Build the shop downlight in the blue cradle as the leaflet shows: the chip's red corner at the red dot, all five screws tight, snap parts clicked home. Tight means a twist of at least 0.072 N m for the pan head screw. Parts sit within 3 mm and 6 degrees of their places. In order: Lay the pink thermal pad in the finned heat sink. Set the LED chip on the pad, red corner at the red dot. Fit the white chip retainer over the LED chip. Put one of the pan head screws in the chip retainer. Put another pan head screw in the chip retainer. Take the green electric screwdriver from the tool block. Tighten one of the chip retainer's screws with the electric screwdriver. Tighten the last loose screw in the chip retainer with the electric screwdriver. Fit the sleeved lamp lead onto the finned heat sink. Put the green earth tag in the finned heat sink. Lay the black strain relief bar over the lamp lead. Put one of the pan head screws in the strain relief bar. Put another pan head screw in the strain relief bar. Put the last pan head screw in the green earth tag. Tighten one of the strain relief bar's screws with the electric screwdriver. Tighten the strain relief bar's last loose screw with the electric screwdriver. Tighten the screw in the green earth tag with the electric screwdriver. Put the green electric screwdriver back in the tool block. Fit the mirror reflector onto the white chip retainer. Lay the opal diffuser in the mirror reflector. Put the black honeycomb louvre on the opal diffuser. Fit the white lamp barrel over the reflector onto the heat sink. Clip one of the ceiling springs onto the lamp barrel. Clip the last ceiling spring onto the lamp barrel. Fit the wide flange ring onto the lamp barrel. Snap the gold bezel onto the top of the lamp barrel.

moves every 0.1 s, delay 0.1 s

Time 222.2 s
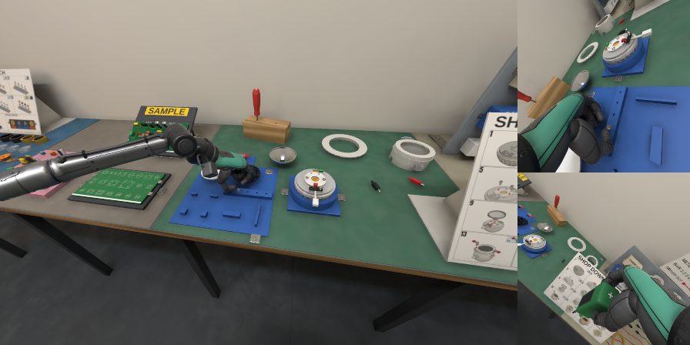C541 R631503281498600500500500600037t515518624i523570625m506570626r490543556l478542551e626523211 L481601347500600500417500444007t518469607i518437608m506456574r490460566l479461559e394543283 E511527

L499504500
L500502500
hold
hold
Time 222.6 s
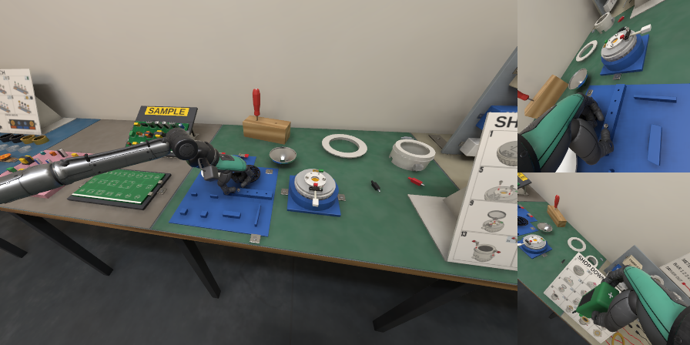C541 R631503281498600500500500600037t515518624i523570625m506570626r490543556l478542551e626523211 L481602347500600500417500444007t518469607i518437608m506456574r490460566l479461559e394544283 E511527

hold
Lt499495500i500505500
hold
Lt500496500i501505500
Li500505500
Lt500499500i500505500
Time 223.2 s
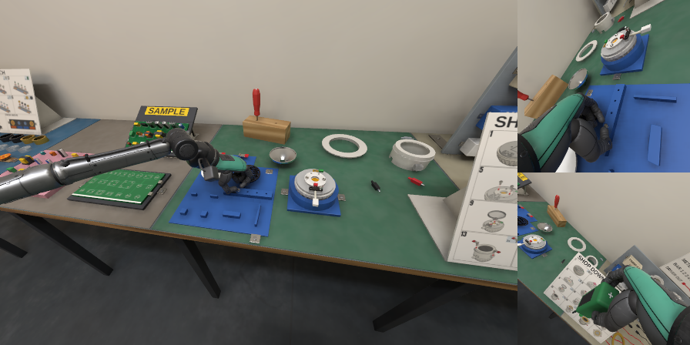C541 R631503281498600500500500600037t515518624i523570625m506570626r490543556l478542551e626523211 L481602347500600500417500444001t517465607i518441608m506456574r490460566l479461559e394544283 E511527

Lt500499500i501505500
Lt500498500i501505500
Lt500500499i500501499
Lt500498498i500502498m500500497r500500497l500500498
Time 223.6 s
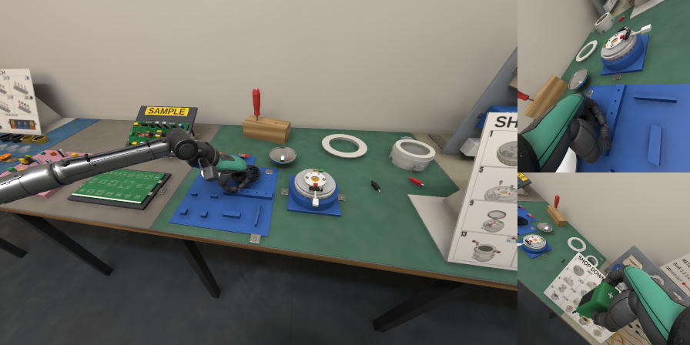C541 R631503281498600500500500600037t515518624i523570625m506570626r490543556l478542551e626523211 L481602347500600500417500444000t517464607i519446609m506456574r490460566l479461559e394544284 E511527

hold
Lt501496498i501504499m500500497l500500497
Lm500500497r500500497
Lm500500497l501499498
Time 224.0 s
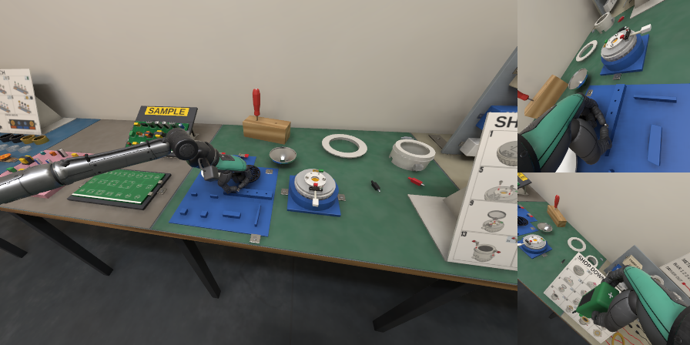C541 R631503281498600500500500600037t515518624i523570625m506570626r490543556l478542551e626523211 L481602347500600500417500444000t517465606i519446608m507456571r491460563l479461557e394544283 E511527

Lm500500497r499500497l501499498
Lm500500497r499499498l500499498
L499499499
L499495499
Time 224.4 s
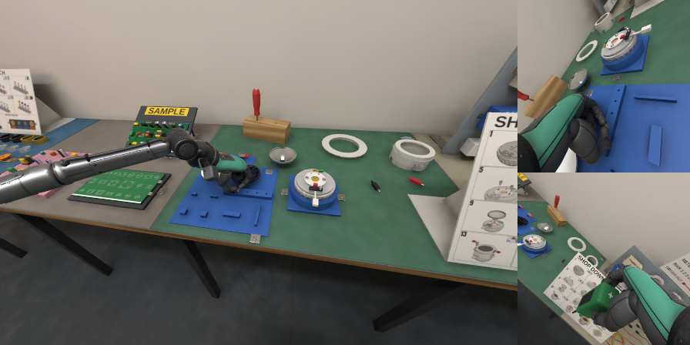C541 R631503281498600500500500600037t515518624i523570625m506570626r490543556l478542551e626523211 L481602347500600500417500444000t518465606i519446608m507456567r490460560l479460555e394544283 E511527

L501489499
L508481498e503492504
L517475496e507489508
L531471492
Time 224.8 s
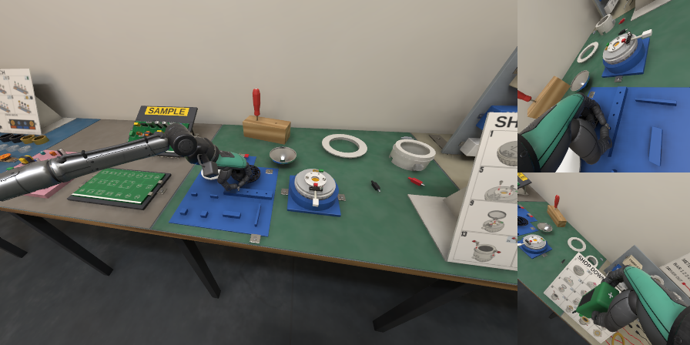C541 R631503281498600500500500600037t515518624i523570625m506570626r490543556l478542551e626523211 L482599347500600500417500444000t518464606i519446609m507456566r490459560l478459554e394542284 E511527

L543472490499500499500
L550474488
Rt502517497i500492498 L552478488498500499500
L553482488e535491522
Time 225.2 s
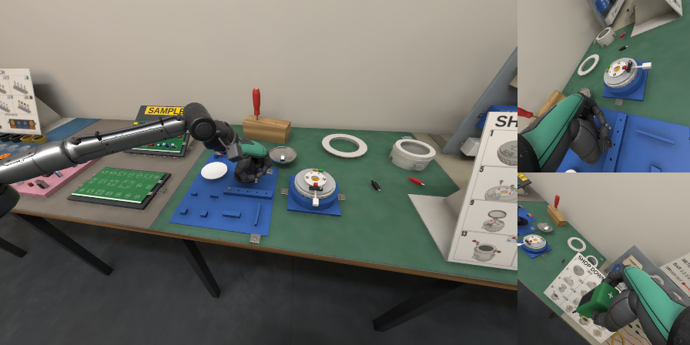C541 R631503281498600500500500600037t515518624i524570625m506570626r490543556l478542551e626523211 L500586343501600499417500444000t518464606i519446609m507456566r490459560l478459554e405538293 E511527

L554488487499500499500e538491521
L554493487499500499500e539494518
L551498487499500499500e539498515
L538505490
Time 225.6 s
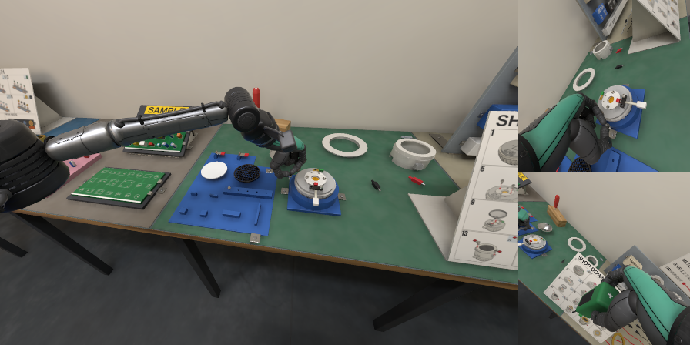C541 R631502280498600500500500600037t516518624i524570625m506570626r490543556l478542551e626523211 L519582338501600497417499445000t518464606i519446609m507456566r490459560l478459554e417536299 E511527

L523511494500500499500
L510509497
hold
hold
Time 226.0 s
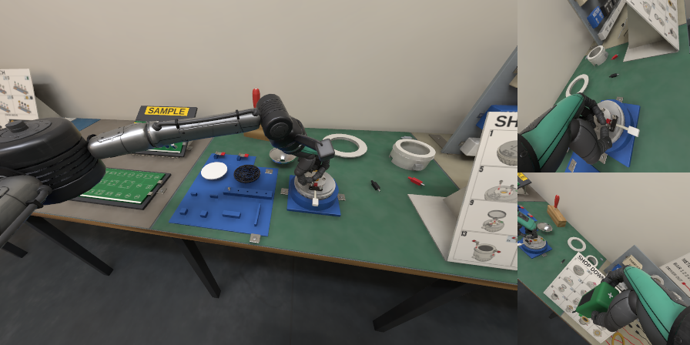C541 R631503281498600500500500600037t516518624i524570625m506570626r490543556l478542551e626523211 L531585336502600496417499444000t518464606i519446609m507456566r490459560l478459554e427537302 E511527

hold
hold
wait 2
L499501500500500497500
L498502501499500495500
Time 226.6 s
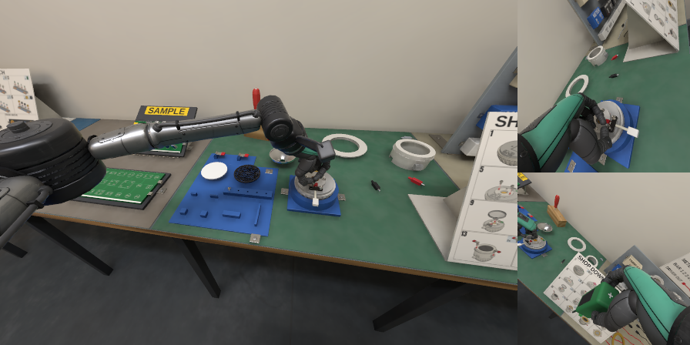C541 R631503281498600500500500600037t516518624i524570625m506570626r490543556l478542551e626523211 L531585336503600496417500445000t518464606i519446609m507456566r490459560l478459554e426537302 E511527

L497504501499500494500
L497503501499500494500
L498505500499500495500
L499505499
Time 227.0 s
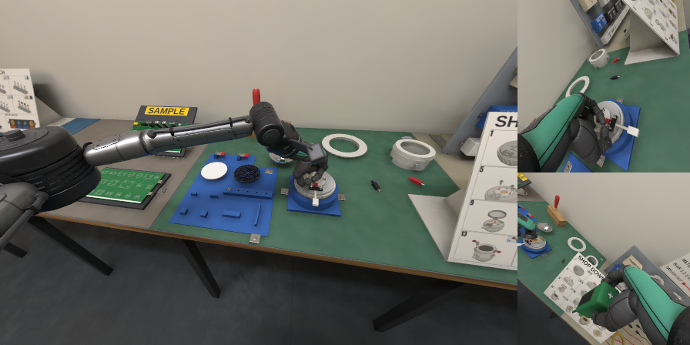C541 R631503281498600500500500600037t516518624i524570625m506570626r490543556l478542551e626523211 L530587336510599495417505444000t518464606i519446609m507456566r490459560l478459554e423540301 E511527

L500505500
L500504500
L500503500t501497499i501504497r500499499
hold
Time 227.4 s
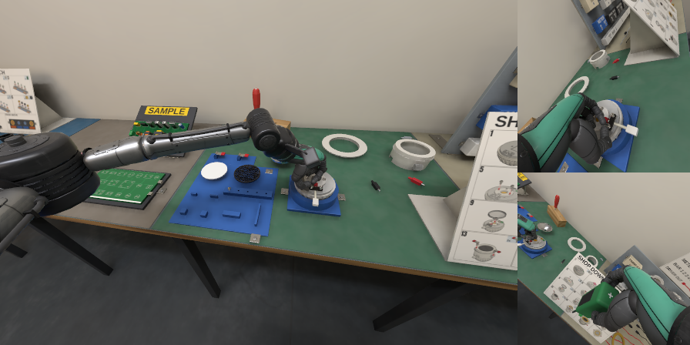C541 R631503281498600500500500600037t516518624i524570625m506570626r490543556l478542551e626523211 L530589336512599494417507444000t518464606i519447609m507456566r490459560l478459554e422541301 E511527

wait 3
Lt500498500i500502499
L500499499t500500499i500500501
Lt500501500i500499500
Lt500502500i500498500
Lt500503500i500497499
Lt500506501i499492500m500500502r500500502l500500501
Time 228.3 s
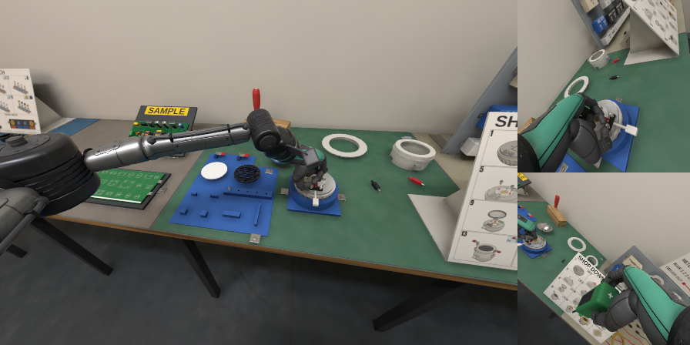C541 R631503281498600500500500600037t516518624i524570625m506570626r490543556l478542551e626523211 L530589336512599494417507444000t518466606i520445608m507456566r490458559l478459554e423541301 E511527

Lt500503500m500500505l500500502
Lt499500500i499495500m500500506
Li499499500m500500505r500500502l500500502
Lm500500503
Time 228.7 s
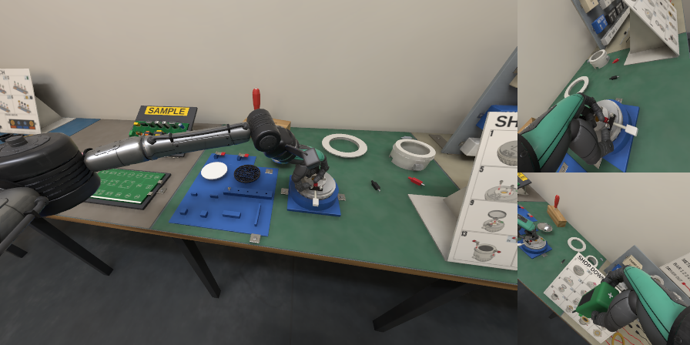C541 R631503281498600500500500600037t516518624i524570625m506570626r490543556l478542551e626523211 L530589336512599494417507444006t518469607i519438608m507456571r490458561l478459556e423541301 E511527

Lr500500502l500500502
Lm500500501r500500502
Rt500517497 Lr500500502
Ll501501501
Lr500501501
Lr500501501
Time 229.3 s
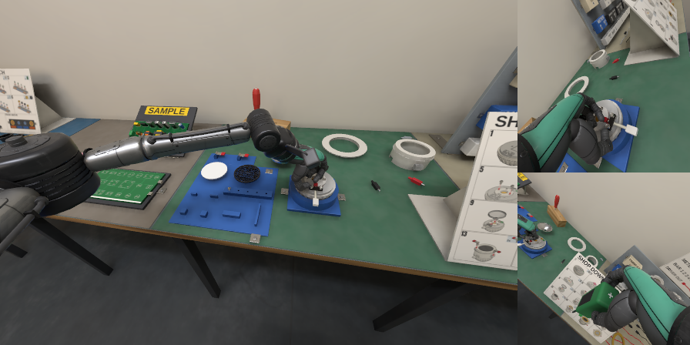C541 R631503281498600500500500600037t515518624i524570625m506570626r490543556l478542551e626523211 L530589336512599494417507444005t517468607i518438608m507456574r490458564l478460558e423541301 E511527

Lr500501501l500501501
L499498500t500501500i499499500r500501501
L496489500
L490481502501500501500i500499500
L475481505501500502500l501500500
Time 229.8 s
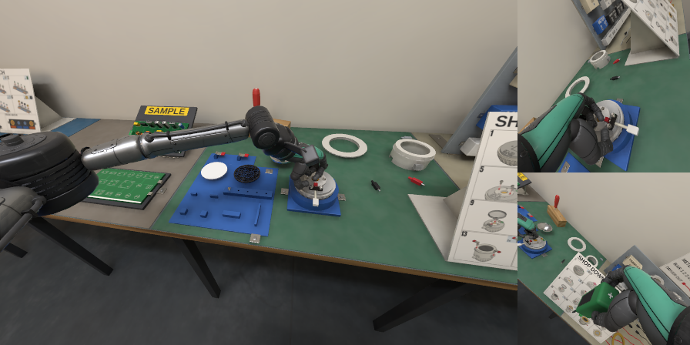C541 R631503281498600500500500600037t515518624i524570625m506570626r490543556l478542551e626523211 L528585336512599495417507444007t517469606i518437608m507456574r490460566l478461560e421540300 E511527

L460488508501500503500e472491489
L450495510501500503500e466494485
L448498511501500503500e466497483
L447502512501501503500e467500481
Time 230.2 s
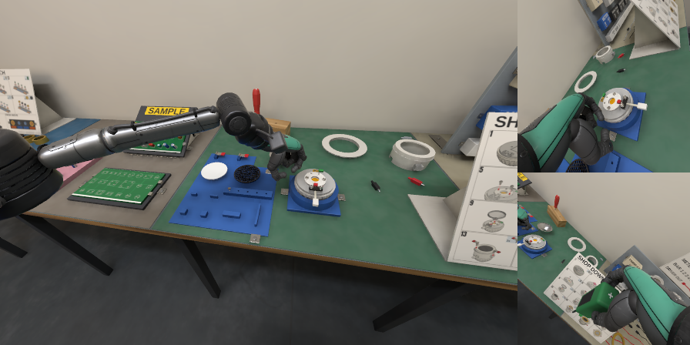C541 R631503281498600500500500600037t515518624i524570625m506570626r490543556l478542551e626523211 L510582340508600497417505444007t517469606i518437608m507456574r490460566l479461560e409538295 E511527

L447504512501501504500
L448506511501500504500
L449509511501500504500
L451512511501500503500
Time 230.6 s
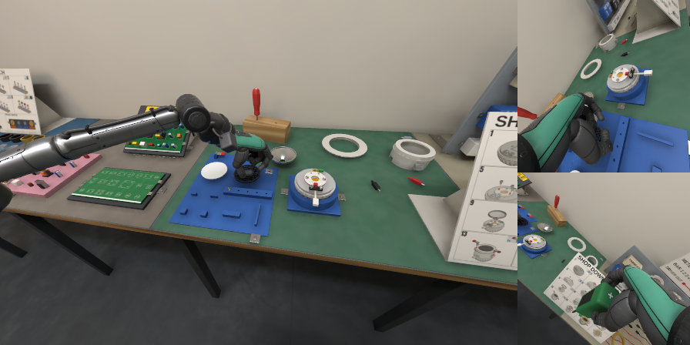C541 R631503281498600500500500600037t515518624i524570625m506570626r490543556l478542551e626523211 L489585345503600498417502445007t517469606i518437608m507456574r490460566l479461560e397539287 E511527

L456516510501500503500
L467522507
L478526505501500502500
L488527502e497504496
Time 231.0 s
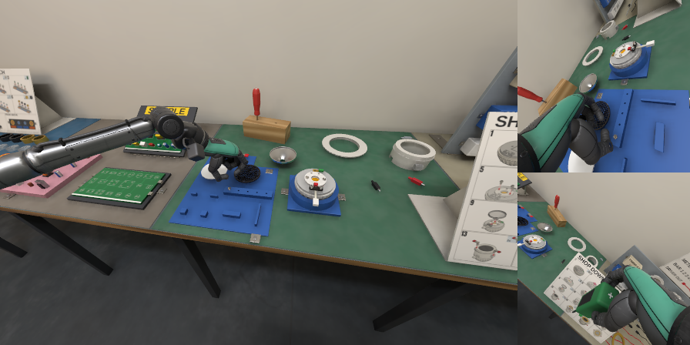C541 R631503281498600500500500600037t515518624i524570625m506570626r490543556l478542551e626523211 L476592348501600499416500445007t517469606i518437608m507456574r490460566l479461560e392540281 E511527

L495523501e499502499
L499513500500500500500
hold
hold
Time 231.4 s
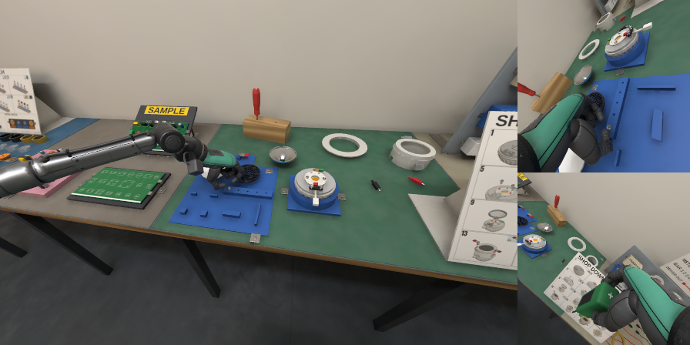C541 R631502281498600500500500600037t515518624i524570625m506570626r490543556l478542551e626523211 L474599348500600500416499445007t517469606i518437608m507456574r490460566l479461560e391542280 E511527

hold
hold
Rt502517497
hold
hold
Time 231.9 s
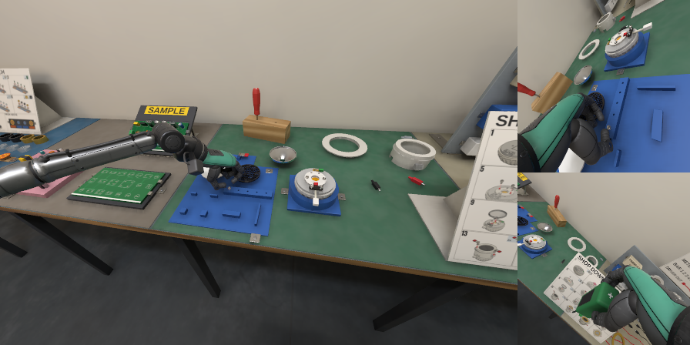C541 R631502281498600500500500600037t516518624i524570625m506570626r490543556l478542551e626523211 L474599348500600500416499445007t517469606i518437608m507456574r490460566l479461560e391542280 E511527

L499504500
L499508500500499500500
L499508500
L500504500
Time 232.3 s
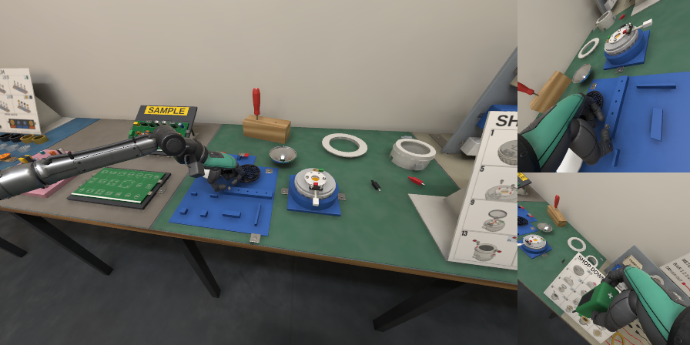C541 R631502281498600500500500600037t516518625i524570625m506570626r490543556l478542551e626523211 L474602348499600499417499444007t517469606i518437608m507456574r490460566l479461560e391542280 E511527

hold
L500500499
hold
hold
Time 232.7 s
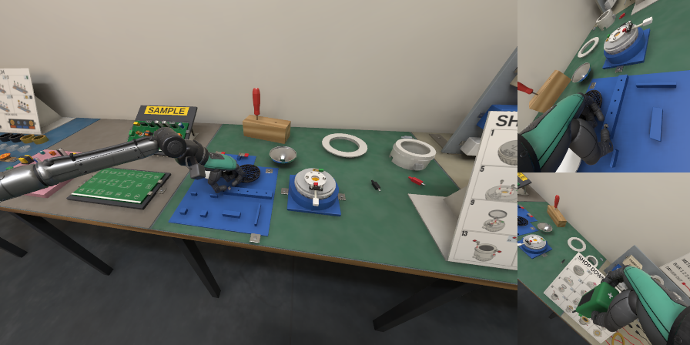C541 R631502281498600500500500600037t516518625i524570625m506570626r490543556l478542551e626523211 L474602348500600499417499444007t517469606i518437608m507456574r490460566l479461560e391543280 E511527

hold
Lt500495500i500506500
hold
Li501506500
Li501506500
Li501506500
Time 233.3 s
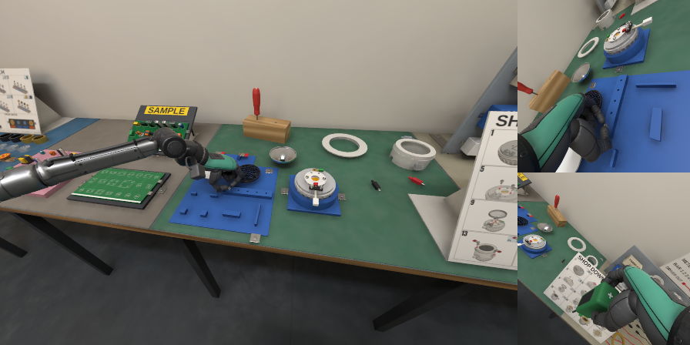C541 R631502281498600500500500600037t516518625i524570625m506570626r490543556l478542551e626523211 L474602348500600499417499444000t517464607i518443608m507456574r490460566l479461560e391543280 E511527

Lt500502500i500501499
Lt501500498i500501498m500500499r500500499l500500499
Lt501498498i500501498m500500497r500500497l500500498
Lt501497499i501504499l501500497
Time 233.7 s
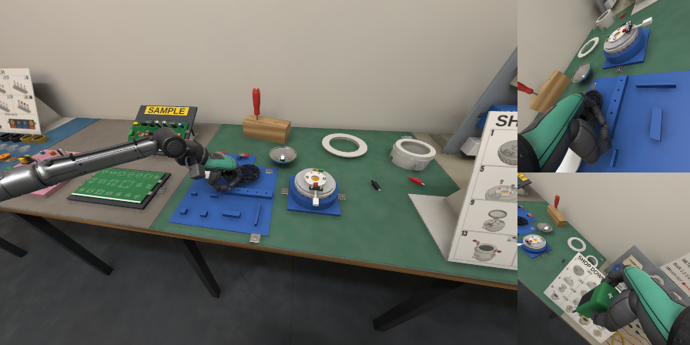C541 R631502281498600500500500600037t516518625i524570625m506570626r490543556l478542551e626523211 L474602348500600499417499444000t517465606i519446608m507456574r490460566l479461559e391543280 E511527

Lm500500497r500500497
Lt500497499m500500497r500500497l501500497
Lm500500497
Lm500500497r500499498l500499498
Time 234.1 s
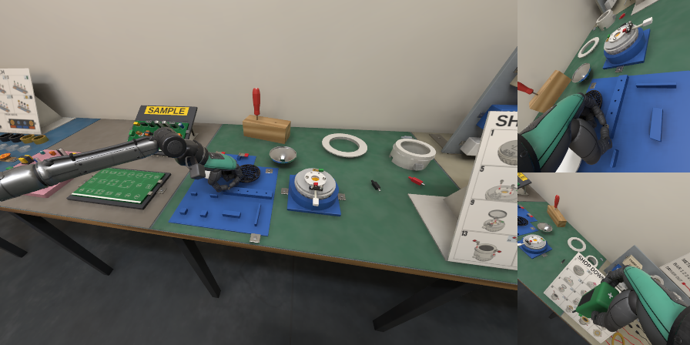C541 R631502281498600500500500600037t516518625i524570625m506570626r490543556l478542551e626523211 L474602348500600500417499444000t518465606i519447608m507456569r490460561l479461555e391543280 E511527

hold
L499495500
L501489500m500500499r500499499l500499499
L509480501
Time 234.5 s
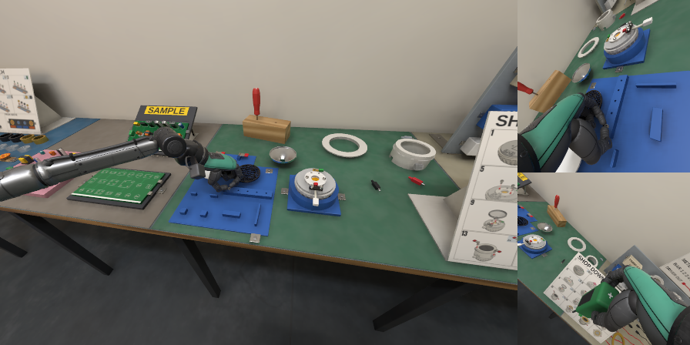C541 R631502281498600500500500600037t516518625i524570625m506570626r490543556l478542551e626523211 L474602348499600499417499444000t518465606i519447608m507456567r490459560l479460554e391542280 E511527

Rt500517497 L520475501
L534472503499500499500
L546472504
L553474505e534491528
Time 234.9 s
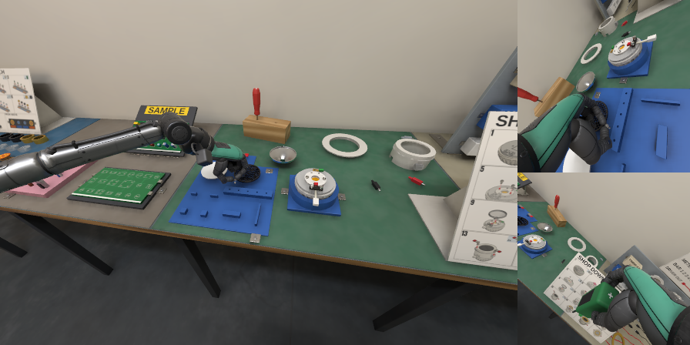C541 R631502281498600500500500600037t515518624i524570625m506570626r490543556l478542551e626523211 L481593349500600499417500444000t518465606i519447608m507456566r490459559l479459553e395541284 E511527

L554477505499500500500e538489527
L555481505499500499500e542491526
L557485505e545494523
L558491505500500499500e548496521
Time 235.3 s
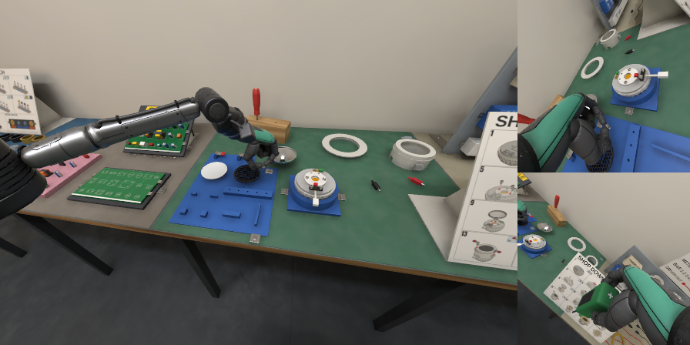C541 R631503281498600500500500600037t515518624i524570625m506570626r490543556l478542551e626523211 L506583352501600497417499444000t518465606i519447608m507456566r490459559l479459553e415537298 E511527

L558496505500500499500e550497517
L556502505499500499500e550500513
L553505505
L537513504
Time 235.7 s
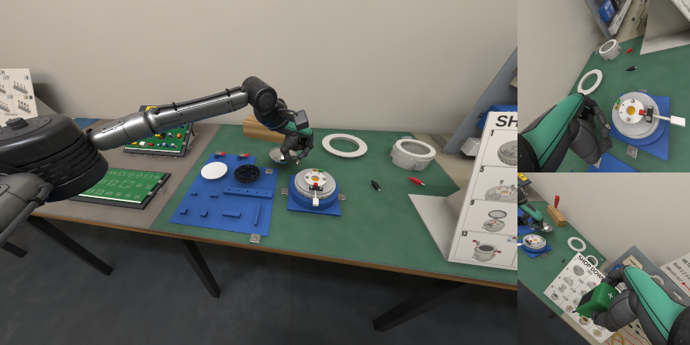C541 R631503281498600500500500600037t515518624i524570625m506570626r490543556l478542551e626523211 L526581353501600496417499445000t518465606i519447608m507456566r490459559l479459553e430536303 E511527

L520518502
L506514501
hold
hold
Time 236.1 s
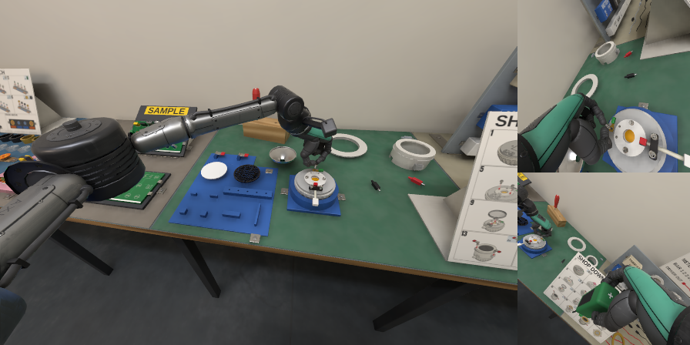C541 R631503281498600500500500600037t515518624i524570625m506570626r490543556l478542551e626523211 L537587354501600495417499445000t518465606i519447608m507456566r490459559l479459553e441539304 E511527

hold
hold
hold
hold
L499502500498500498500
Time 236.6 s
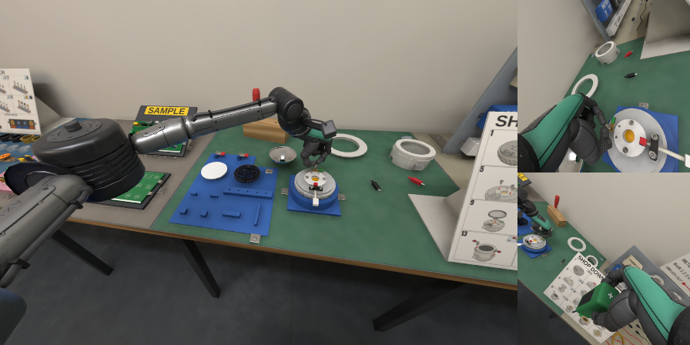C541 R631503281498600500500500600037t515518624i524570625m506570626r490543556l478542551e626523211 L537587354502600496417499444000t518465606i519447608m507456566r490459559l479459553e441539304 E511527

L499505501496500497500
L499507501
L499506500498500499500
L500505500
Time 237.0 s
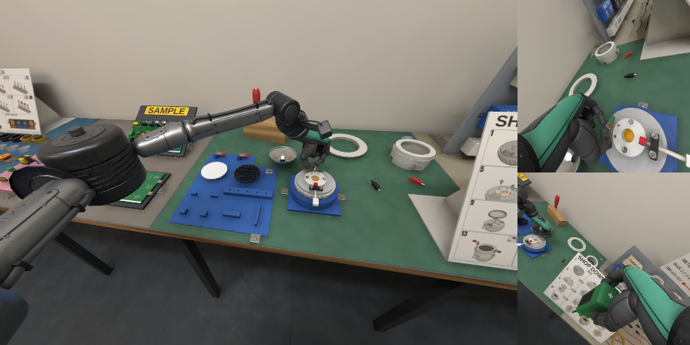C541 R631503281498600500500500600037t515518624i524570625m506570626r490543556l478542551e626523211 L537590355505600492417499445000t518465606i519447608m507456566r490459559l479459553e441541304 E511527

L499505500
hold
Li500504497
hold
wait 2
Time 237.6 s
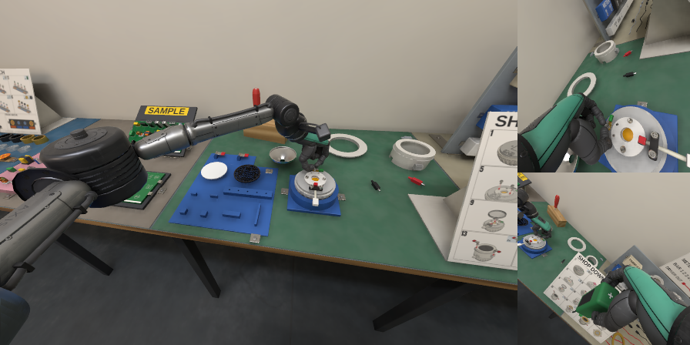C541 R631503281498600500500500600037t515518624i524570625m506570626r490543556l478542551e626523211 L537591355505600491417499445000t517465606i519446608m507456566r490459559l479459553e441542304 E511527

Lt500498500i500502499
Lt500499500i500500501
Lt500501500i500499500
L500499500t500502500i500498500
Lt500503500i500497500
Lt500504500i499496500
Lt500504500i499493500m500500504r500500502l500500502
Lt500501500m500500506
Rt502517497
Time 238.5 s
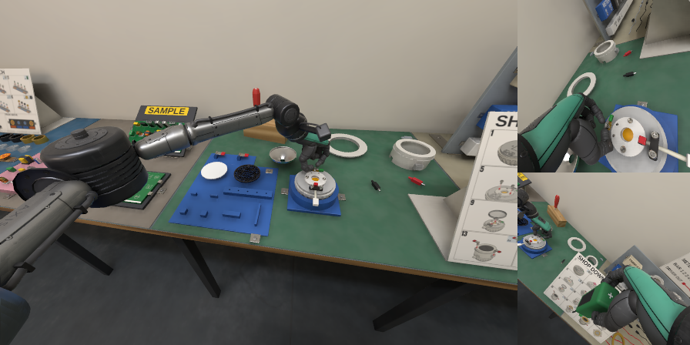C541 R631503281498600500500500600037t515518624i524570625m506570626r490543556l478542551e626523211 L537591355505600491417499445005t517469606i518442608m507456567r490459560l479459554e441542304 E511527

Lm500501503r500500502l500500502
Lm499500502
Lm499500502r500500502
Lr499500502l500500502
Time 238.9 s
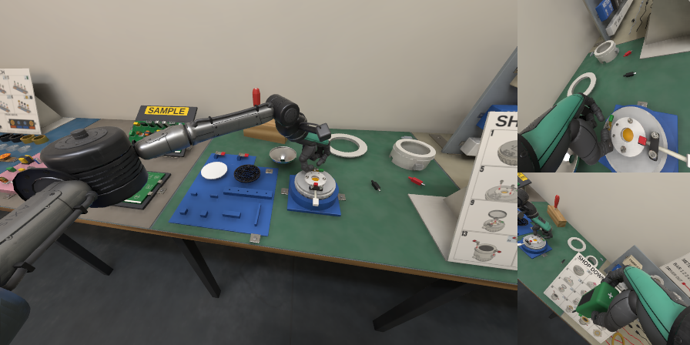C541 R631503281498600500500500600037t516518625i524570625m506570625r490543556l478542551e626523211 L537591355505600491417499445006t517469606i518438608m506457573r490459562l478459557e441542304 E511527

Lm500500501
Lr500500502
Ll500501501
Lr500501501
L499498499r500501501
L497488498501502499500l501501501
L495475498501505499500
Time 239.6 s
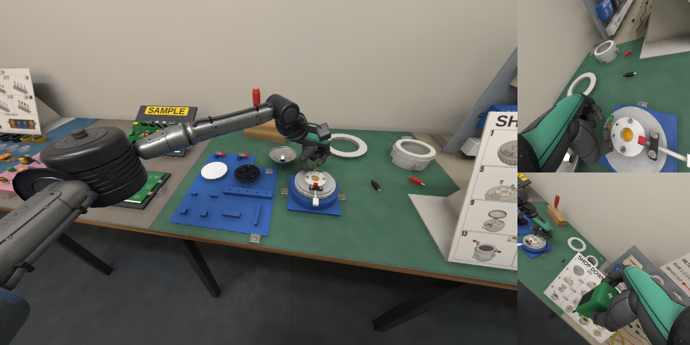C541 R631503281498600500500500600037t516518625i524570625m506570625r490543556l478542551e626523211 L537589354505600492416500445006t517469606i518438608m506457574r490460566l478461559e440541304 E511527

L490464496502511498500e488488499
L485461494503516497500e484488499
L482462494504519496500
L482468494504519497500
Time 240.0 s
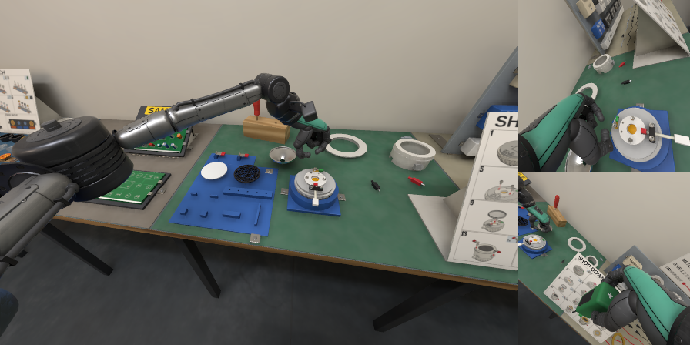C541 R631503281498600500500500600037t516518625i524570625m506570625r490543556l478542551e626523211 L532575353507600495407505462006t517469606i518438608m506457574r490460566l479461560e434537304 E511527

L482477494503519497500
L482489493503520496500
L481504493503520496500
L481516494502519496500
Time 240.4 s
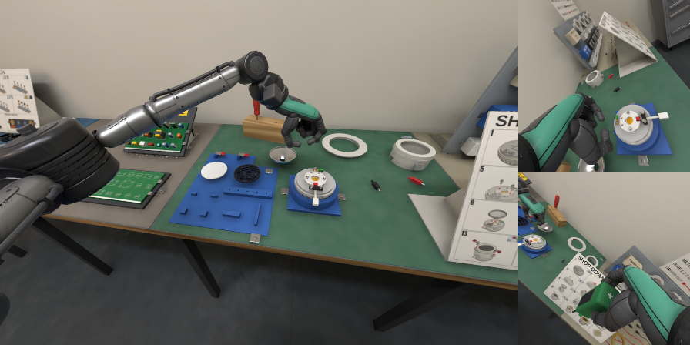C541 R631502281498600500500500600037t516518625i524570625m506570625r490543556l478542551e626523211 L525569351511599497402510486006t517469606i518438608m506457574r490460566l479461560e430538303 E511527

Rt500517497i498492498 L482525494502519496500
L483529495502518496500
L486527495501515497500
L489519497501511498500e497509498
